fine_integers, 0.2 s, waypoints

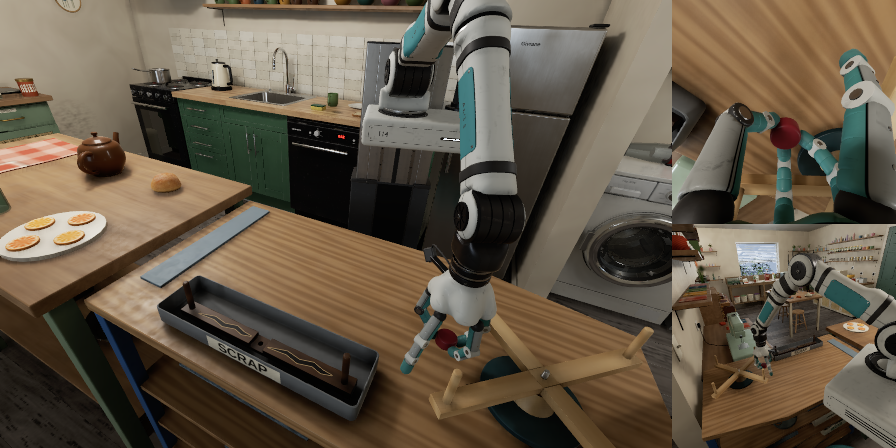R 649 96 58, 0 0 -100, 49 87 0, 28, tips 0 -22 145, 93 -31 143, 14 19 146, -12 17 145, -94 -30 143. Camera 1040 -64 510, -85 -10 -52, -15 99 4
64934,9606,5777,-7915,-30398,5,2808,0,-2183,14468,9344,-3063,14307,1363,1868,14551,-1216,1732,14459,-9389,-3038,14287

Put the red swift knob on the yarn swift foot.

64926,9612,5967,-7909,-30377,16,1327,0,-457,13487,9032,-2898,14466,239,306,13567,-305,515,13694,-8889,-2938,14487
